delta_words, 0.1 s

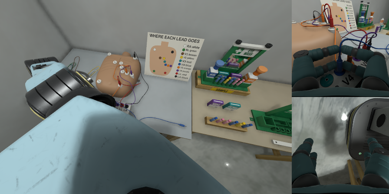R 158 931 -329, -3 100 -4, -80 0 60, 112, tips 19 -66 131, 19 66 131, -19 66 131, -19 -66 131. L -235 580 293, 79 4 62, 62 1 -79, 0, tips 19 7 109, 19 -8 109, -19 -13 109, -19 9 108. Base. Head 40 62. Camera 1440, 0 88 47, 100 0 0

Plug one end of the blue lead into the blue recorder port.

R right 0t500500500i500500500m500500500r500500500 L left 1 up 8t500489491i500516486m500515488r500485488 B500500500
